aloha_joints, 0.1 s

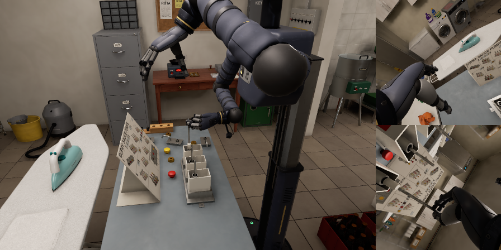R joints 11 38 -92 124 -77 -89 7, 338 -131 271, 81 -58 -8, 58 81 0, 3, tips 15 36 124, 24 55 125, 7 54 125, -9 40 59, -20 38 56. L joints 111 60 -73 126 85 -97 64, 442 218 611, 0 0 -100, -100 0 0, 96, tips 15 12 123, 21 -106 124, 4 -106 125, -13 -107 122, -28 -104 102. Torso joints 934. Base. Camera 450 927 807, -9 -88 -46, -99 11 -2
[1.939, 1.048, -1.276, 2.191, 1.490, -1.694, 1.118, 1.00, 0.015, 0.012, 0.123, 0.021, -0.106, 0.124, 0.004, -0.106, 0.125, -0.013, -0.107, 0.122, -0.028, -0.104, 0.102, 0.186, 0.658, -1.600, 2.157, -1.337, -1.552, 0.124, 0.03, 0.015, 0.036, 0.124, 0.024, 0.055, 0.125, 0.007, 0.054, 0.125, -0.009, 0.040, 0.059, -0.020, 0.038, 0.056, 0.934, 0.000, 0.000, 0.000]

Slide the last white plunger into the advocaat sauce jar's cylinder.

[1.939, 1.047, -1.276, 2.191, 1.489, -1.694, 1.119, 1.00, 0.015, 0.012, 0.123, 0.021, -0.106, 0.124, 0.004, -0.106, 0.125, -0.013, -0.107, 0.122, -0.028, -0.104, 0.102, 0.183, 0.656, -1.600, 2.140, -1.340, -1.549, 0.138, 0.00, 0.016, 0.050, 0.120, 0.023, 0.049, 0.123, 0.006, 0.048, 0.122, -0.010, 0.040, 0.058, -0.019, 0.038, 0.056, 0.934, 0.000, 0.000, 0.000]
